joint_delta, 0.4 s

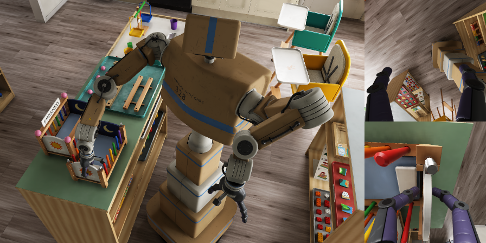R joints 75 11 -118 40 -57 4 98, 497 -282 118, 10 -10 -99, 87 49 3, 21, tips 0 -19 146, 0 19 147. L joints -18 146 15 120 -48 37 -118, 325 375 453, 0 0 -100, 0 -100 0, 126, tips 0 75 146, 0 -74 147. Torso joints 695. Base. Camera 800 568 1439, -49 -43 -76, -69 72 4

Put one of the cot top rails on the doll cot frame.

R602570524677428475567507t500494500i500506500 L501500500500500500500500
